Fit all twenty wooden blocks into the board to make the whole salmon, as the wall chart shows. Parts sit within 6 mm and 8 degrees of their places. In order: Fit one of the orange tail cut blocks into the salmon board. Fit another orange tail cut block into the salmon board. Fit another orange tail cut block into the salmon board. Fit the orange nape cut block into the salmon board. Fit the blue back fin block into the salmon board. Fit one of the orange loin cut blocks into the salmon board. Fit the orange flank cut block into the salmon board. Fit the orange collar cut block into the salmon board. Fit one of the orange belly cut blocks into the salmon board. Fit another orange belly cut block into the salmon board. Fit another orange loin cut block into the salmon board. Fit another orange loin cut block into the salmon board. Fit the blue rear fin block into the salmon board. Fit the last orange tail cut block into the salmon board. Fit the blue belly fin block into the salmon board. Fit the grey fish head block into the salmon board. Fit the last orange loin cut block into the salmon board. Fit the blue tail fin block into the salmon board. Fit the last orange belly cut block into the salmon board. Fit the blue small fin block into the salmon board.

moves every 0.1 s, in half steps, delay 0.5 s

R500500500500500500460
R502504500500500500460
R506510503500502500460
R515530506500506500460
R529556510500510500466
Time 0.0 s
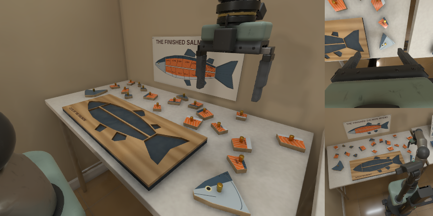C525 R531533331500600500572500430110e453441300

R541580514500514500500
R550592517500516500500
R554598519500516498500
R554600519500518498500
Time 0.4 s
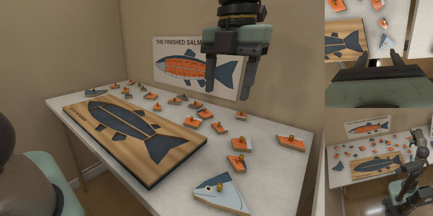C525 R532535331500600500571500429052e454441300

R548594517500516498500
R543582514500514498500
R531558510500510498500
R517534506500506500500
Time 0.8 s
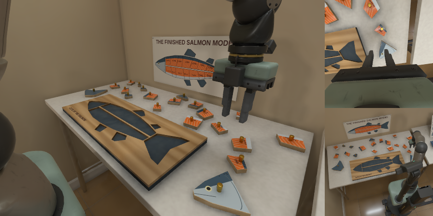C525 R541553335499600500563500422032e466446307

R508514503
hold
hold
R500502500
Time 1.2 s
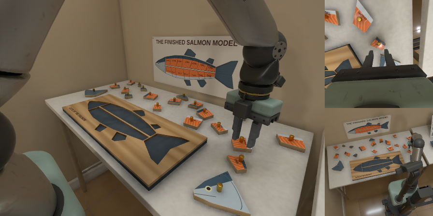C525 R551572338500600499554500416032e482456316

R500514500
R500528500
R498538500
R498542500502500498500
R500536500
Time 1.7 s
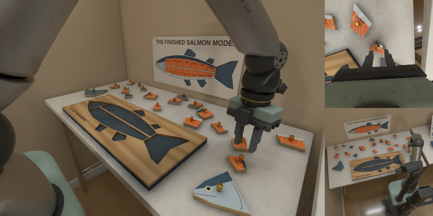C525 R552575339500600500552500415032e486459318

R500526500500500500500
R500516500
R500508500
hold
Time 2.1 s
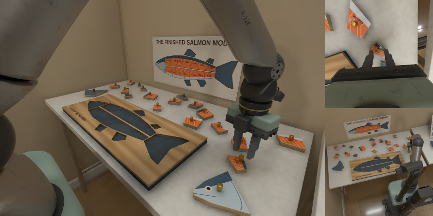C525 R552582339500600500552500415032e488461319

hold
R500500500500500500468
hold
hold
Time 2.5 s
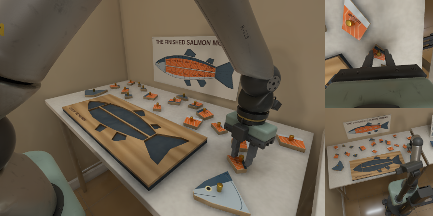C525 R552587339500600500552500415032e491464320

hold
hold
hold
R500494500
R500484500
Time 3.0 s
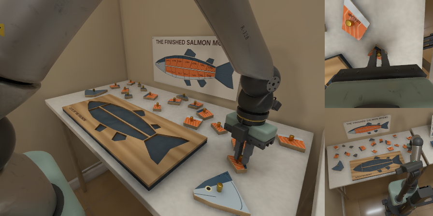C525 R552587339500600500552500415012e491464320

R498462500
R494442503500498500500
R478436513500494500500
R458444527500488500500
R434462542500480500500
R414482551500474500500
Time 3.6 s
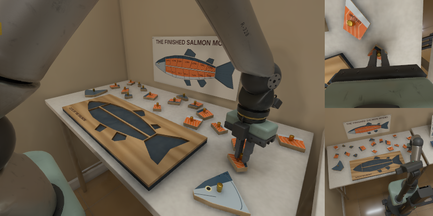C525 R552585338500600500552500415012e490463319

R403494558500472500500
R399498559500472502500
R401500559500472502500
R401500559500470500500
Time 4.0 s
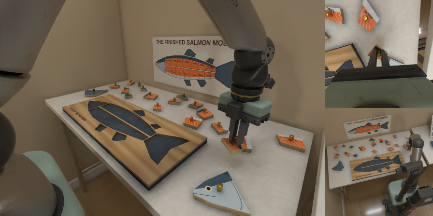C525 R546572343501600500558500418012e482456317

R401500559500470500500
R399500561500472502500
R401500559500472502500
R403500558500472500500
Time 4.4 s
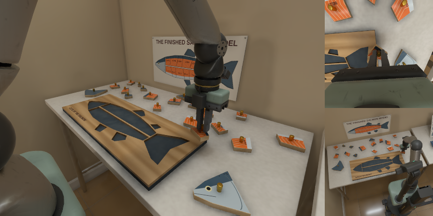C525 R524570355500600500574500432012e470450318

R414502551500476500500
R432508541500480500500
R458520527500486502500
R480530511
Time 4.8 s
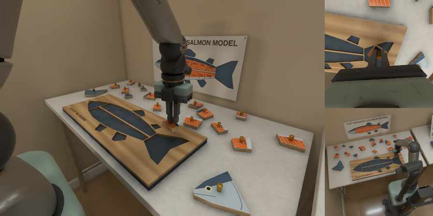C525 R503570369500600500587500451012e461448320

R494528503502498500500
R498520502
R500512500
R500510500
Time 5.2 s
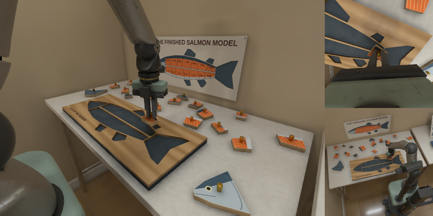C525 R486572379501600500594499466012e455447324

R500508500
R500506500
hold
R500500500
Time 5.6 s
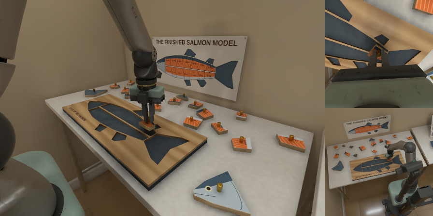C525 R484577380500600501595500468012e457449327

hold
hold
R500502500
R500504500498500502500
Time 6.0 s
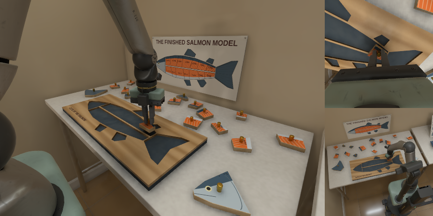C525 R484579380500600501595500468012e458450328

R500506498
R500508500
R500508500
R500508500
R500508500
R500510498
R503508496
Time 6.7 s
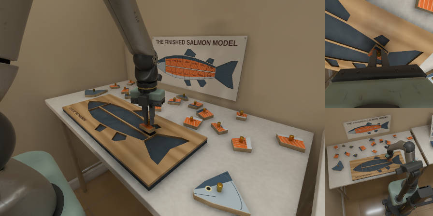C525 R484580380499600500595500468012e458450329

R505506493
R505504495
R504502497
hold
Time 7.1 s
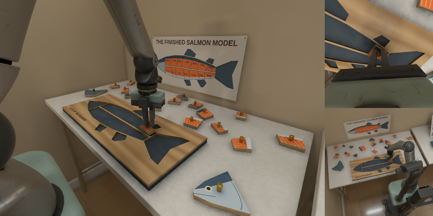C525 R484581380500600500595500468012e459451330

hold
R500502500500500500513
hold
hold
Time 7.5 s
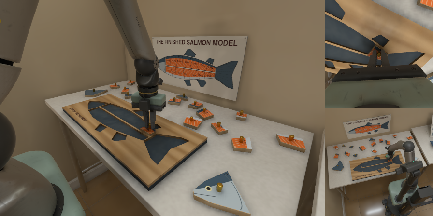C525 R485583379499600500595500468012e460452331

hold
R500498500
R500490500
R502480500
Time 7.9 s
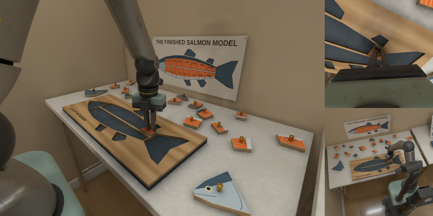C525 R485583378499600500595500468016e460452331

R508464501500498500500
R522456503500494500507
R554468507500484500500
R586486509500474500500
R607498512500466500500
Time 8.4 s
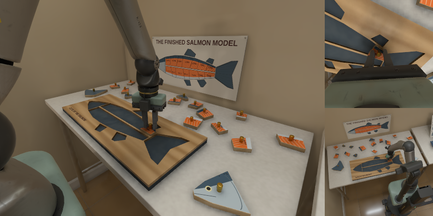C525 R485582378499600500595501468025e460451330

R617500514500462500500
R621500514500462498500
R623500515500462498500
R621500514500462500500
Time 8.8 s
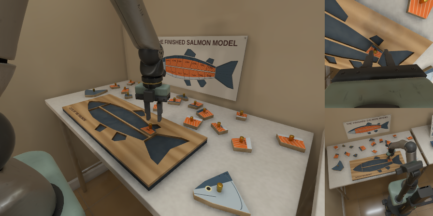C525 R491575379500600500597500474032e460450326

R621502514500464500500
R611500515502466498500
R595500511502470498500
R564504507500480498500
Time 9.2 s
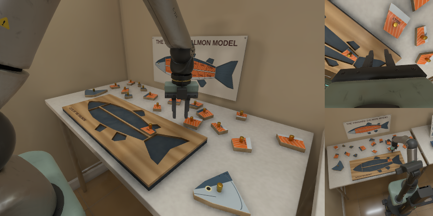C525 R516574382500600500600500501032e474456328

R534506505500490498500
hold
R504500501
R500500500500500500500
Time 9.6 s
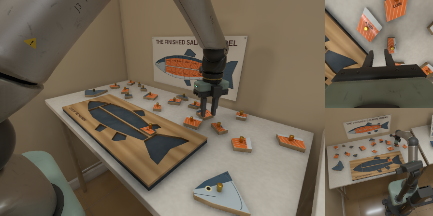C525 R542574385499600500596501529032e489468329

hold
R500502500
R500514500
R500528500
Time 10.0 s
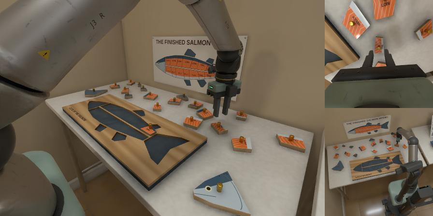C525 R551575386500600500592500538032e495473330

R498540500
R498544500
R500536500
R500526500
R500516500
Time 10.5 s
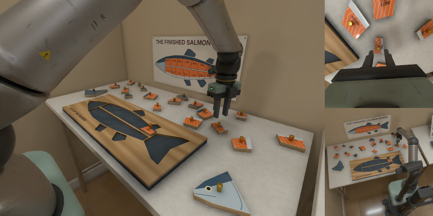C525 R552577386500600500592500538032e495474330

R500508500
hold
R500500500500500500468
hold
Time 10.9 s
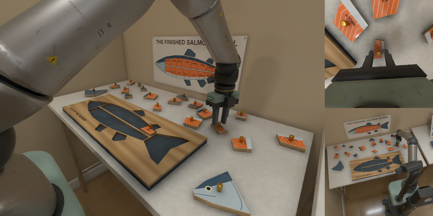C525 R551585386500600500592500538032e498477332

hold
hold
hold
hold
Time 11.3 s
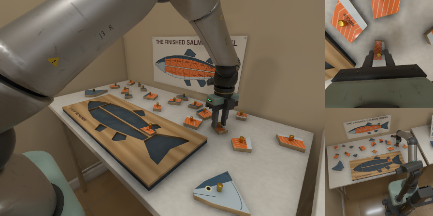C525 R551587386500600500592500538032e498478332

R500494500
R500482500
R498458500500502500500
R494438499500506500500
R480434495500518500500
R465444493500532500500
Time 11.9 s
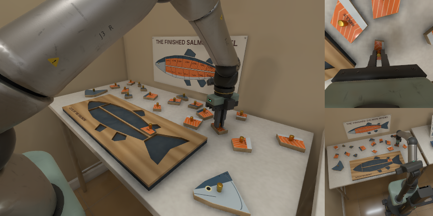C525 R551587386500600500592500538012e498478332

R447464491500550500500
R433484487500562502500
R427496486500568502500
R427498486500570500500
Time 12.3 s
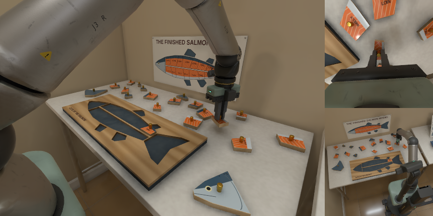C525 R550577386500600500594500534012e495474330

R425500486500570500500
R425500484500570502500
R427500484500570502500
R427500486500570500500
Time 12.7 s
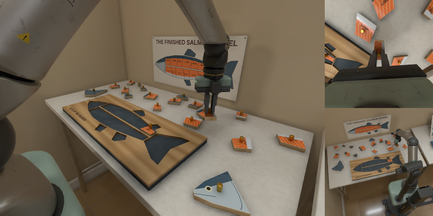C525 R538570383500600501600500495012e485464329

R425500486500570500500
R425500486500570502500
R427500486500570502500
R427498486500570500500
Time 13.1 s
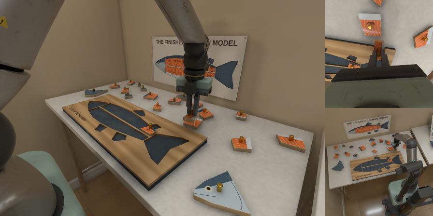C525 R522570380500600501583500445012e473456329

R425498486500570500500
R425500486500570502500
R425500486500570502500
R427500486500570500500
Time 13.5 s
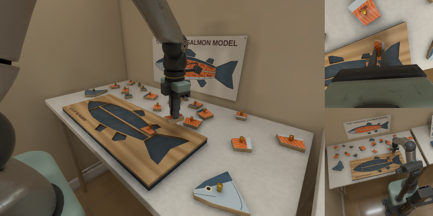C525 R505570377500600501543501410012e461451328

R435502487500562500500
R447506489500552502500
R465520493500534502500
R482532496500516500500
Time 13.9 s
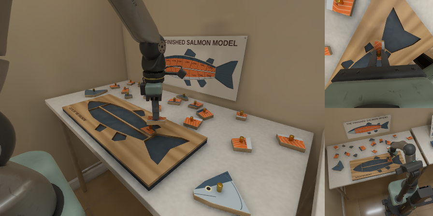C525 R489570374500600500491500400012e451447325

R494530499
R498520500
R500514500
R502510500
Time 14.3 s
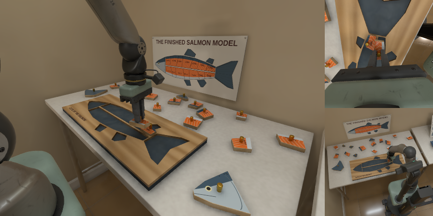C525 R476571372500600500450500413012e443444322

R500508500
R500506500
hold
hold
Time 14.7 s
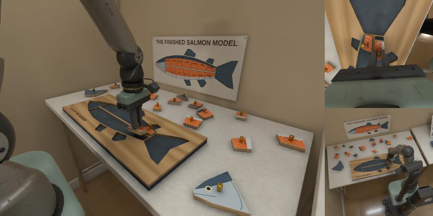C525 R474577371500600500447500416012e443446326

hold
R500502500
R500504500498500502500
R500506500
